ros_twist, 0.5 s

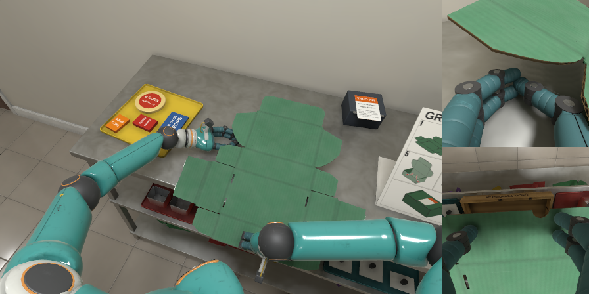R 335 -43 850, 26 5 -96, -2 100 5, 89, tips 0 -54 146, 12 53 147, -12 53 147. L 647 142 883, 53 -80 -29, -84 -55 -1, 0, tips 0 6 144, 12 -2 146, -12 -2 146. Base. Camera 45 -21 1633, 58 21 -79, 34 -94 0

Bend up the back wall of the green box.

right_twist: {linear: {x: 0.000, y: 0.000, z: 0.000}, angular: {x: 0.00, y: 0.00, z: 0.00}}
right_gripper: {position: 0.090}
right_thumb: {thumb_x: 0.000, thumb_y: -0.002, thumb_z: -0.001}
right_index: {index_x: 0.000, index_y: 0.000, index_z: 0.000}
right_middle: {middle_x: 0.000, middle_y: 0.000, middle_z: 0.000}
left_twist: {linear: {x: 0.001, y: -0.005, z: -0.001}, angular: {x: 0.00, y: 0.00, z: 0.00}}
left_gripper: {position: 0.000}
left_thumb: {thumb_x: 0.000, thumb_y: 0.000, thumb_z: 0.000}
left_index: {index_x: 0.000, index_y: 0.000, index_z: 0.000}
left_middle: {middle_x: 0.000, middle_y: 0.000, middle_z: 0.000}
cmd_vel: {linear: {x: 0.000, y: 0.000}, angular: {z: 0.000}}
